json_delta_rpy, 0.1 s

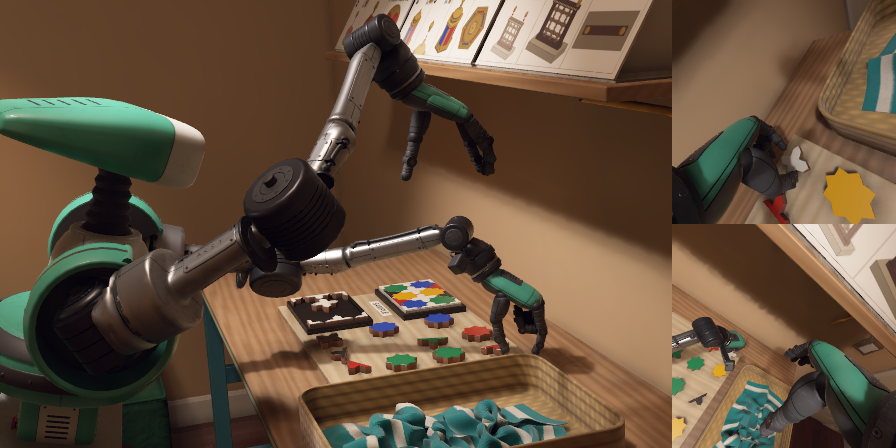R 585 -76 388, 0 0 -100, 100 0 0, 96, tips 15 -12 123, 21 106 124, 4 106 125, -13 107 122, -28 104 102. L 746 37 47, 0 0 -100, -87 49 0, 22, tips 15 -21 124, 15 -72 125, 6 -44 74, -10 -40 66, -22 -39 60. Base. Camera 148 -1398 636, 19 95 -23, 98 -21 -6

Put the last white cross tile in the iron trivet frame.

{"left": {"position": {"x": -0.1, "y": -0.2, "z": -7.3}, "grip": 0.22, "thumb": {"thumb_x": -0.4, "thumb_y": -1.8, "thumb_z": -0.2}, "index": {"index_x": 0.1, "index_y": 0.9, "index_z": 0.0}}}
